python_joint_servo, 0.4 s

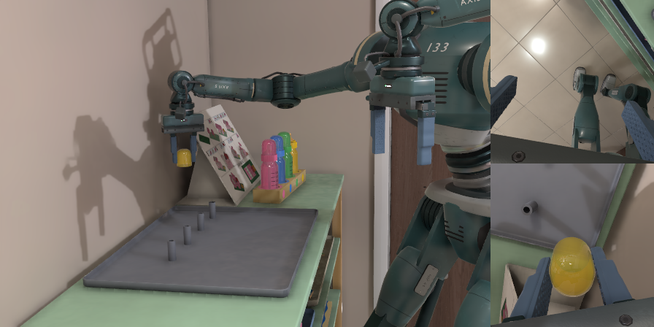R joints 60 63 -46 66 -109 99 93, 488 -533 170, 0 0 -100, 99 -11 0, 40. L joints -30 124 37 121 117 -78 48, 366 273 292, 0 0 -100, 0 -100 0, 110. Torso joints 389. Base. Camera 976 1098 468, -37 -91 -19, -92 39 -3
right.servo_j([1.040, 1.091, -0.806, 1.155, -1.907, 1.723, 1.628])
right.gripper.move(0.040)
left.servo_j([-0.516, 2.165, 0.652, 2.118, 2.037, -1.354, 0.832])
left.gripper.move(0.110)
torso.move(0.389)
base.move(0.000, 0.000, 0.000)

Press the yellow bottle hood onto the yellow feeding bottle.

right.servo_j([1.136, 1.222, -0.748, 1.170, -1.881, 1.878, 1.745])
right.gripper.move(0.037)
